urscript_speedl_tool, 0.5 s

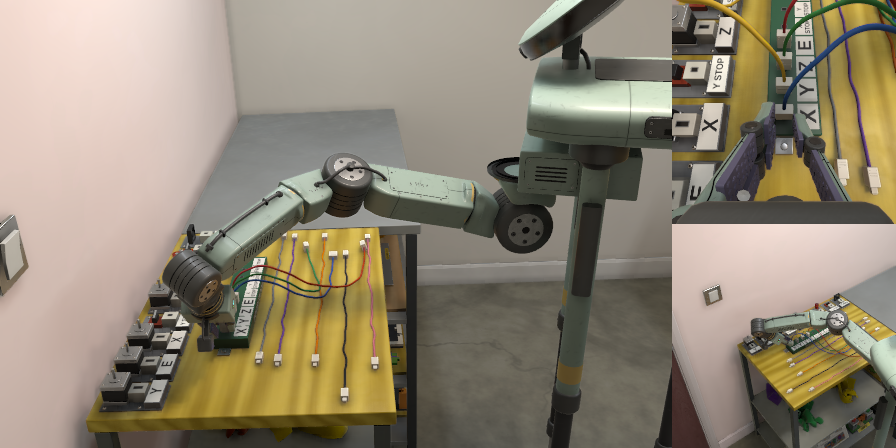R -248 699 1090, 0 77 64, 100 1 -2, 19. Base. Camera 754, -2 42 91, 100 5 0

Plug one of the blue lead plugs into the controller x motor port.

speedl(in_tool([-0.008, 0.000, 0.011, 0.00, -0.17, 0.00]), a=5)
rq_move(255)
set_base([0.000, 0.000, 0.000])
